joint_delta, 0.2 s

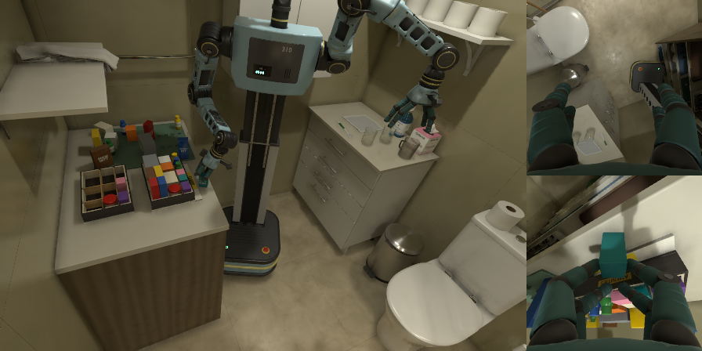R joints -25 16 -26 114 -21 -100 32, 237 -253 65, -3 -47 -88, 100 -6 0, 28, tips 19 -23 131, 19 21 131, -19 13 128, -19 -11 128. L joints 147 -13 119 115 -141 -65 16, 326 466 458, 0 0 -100, 0 -100 0, 112, tips 19 66 131, 19 -66 131, -19 -66 131, -19 66 131. Torso joints 919. Base. Camera 1164 -81 863, -77 8 -64, 0 99 13

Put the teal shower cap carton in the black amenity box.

R495504500519495489498485t500508498i500488496m500498500r500502500
